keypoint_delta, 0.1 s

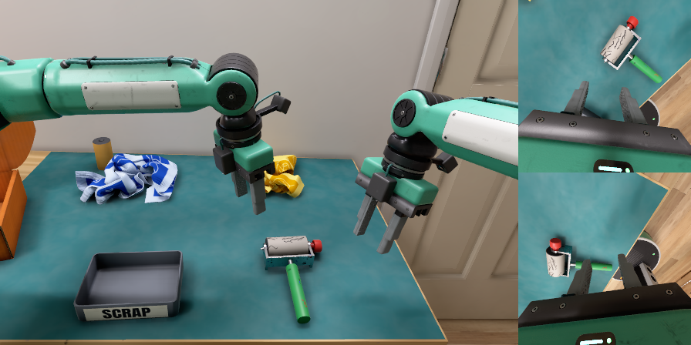R 206 394 470, -20 97 -14, 54 -1 -84, 42. L 1 366 530, 14 99 9, 54 0 -84, 50. Camera 524, 2 51 86, 100 -5 0

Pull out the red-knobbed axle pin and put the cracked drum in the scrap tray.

R490519534494497510476497501 L522528512504499494523499504
